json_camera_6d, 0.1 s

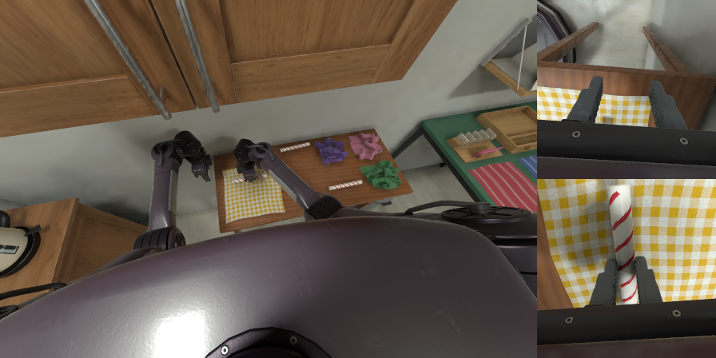R -84 -6 821, 0 45 89, 20 87 -45, 19. L -268 -25 782, 0 45 89, -20 -88 44, 50. Base. Head -12 63. Camera 1529, 0 -45 -89
{"right": {"position": [-0.084, -0.006, 0.821], "rotation": [0.979, -0.183, 0.091, 0.204, 0.872, -0.445], "gripper": 0.019}, "left": {"position": [-0.268, -0.025, 0.782], "rotation": [-0.979, 0.183, -0.089, -0.204, -0.876, 0.438], "gripper": 0.050}, "base": [0.000, 0.000, 0.000], "head": [-0.201, 1.099]}

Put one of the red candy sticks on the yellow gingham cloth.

{"right": {"position": [-0.085, -0.003, 0.827], "rotation": [0.980, -0.180, 0.091, 0.201, 0.873, -0.445], "gripper": 0.016}, "left": {"position": [-0.268, -0.025, 0.782], "rotation": [-0.979, 0.183, -0.089, -0.203, -0.876, 0.438], "gripper": 0.050}, "base": [0.000, 0.000, 0.000], "head": [-0.203, 1.099]}
